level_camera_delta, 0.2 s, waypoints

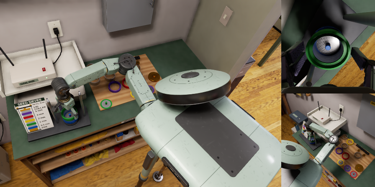R -302 1076 626, 0 100 0, 83 0 -57, 98. Base. Camera 1975, 8 80 59, 99 -11 0

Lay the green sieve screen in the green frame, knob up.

R501482499500500500500 B500500500
